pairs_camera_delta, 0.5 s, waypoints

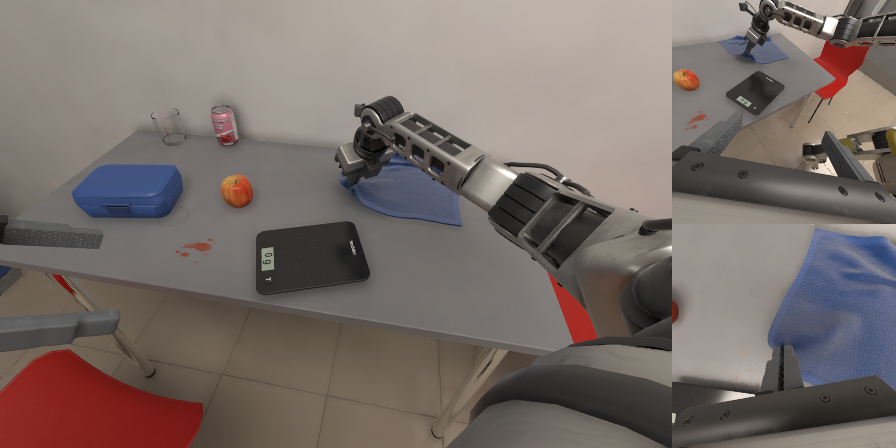R 40 -106 754, -20 38 90, 89 -31 33, 3. L -231 49 309, 68 11 73, 56 56 -61, 110. Camera 513, 0 -73 -68

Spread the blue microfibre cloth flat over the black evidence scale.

R: position x=-22 y=+40 z=-86 rotation rx=-2.6 ry=-1.1 rz=-2.3 grip=-2 | L: position x=+0 y=+0 z=+0
